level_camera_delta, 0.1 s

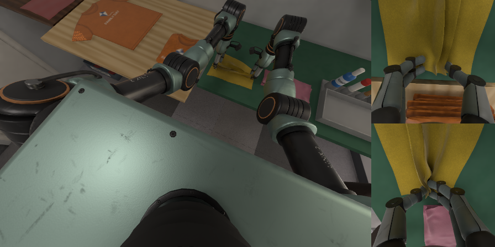R 359 541 451, 0 100 1, 43 -1 90, 0, tips 0 -18 144, 12 -3 145, -12 -3 145. L 177 546 537, 1 100 1, -43 1 -90, 37, tips 0 30 145, 12 -23 146, -12 -24 146. Base. Camera 564, 0 95 31, 100 0 0

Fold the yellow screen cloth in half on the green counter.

R500501500t500519492i500485491m500486492 L500502501500500500496t500500499i500504500m500503500 B500500500
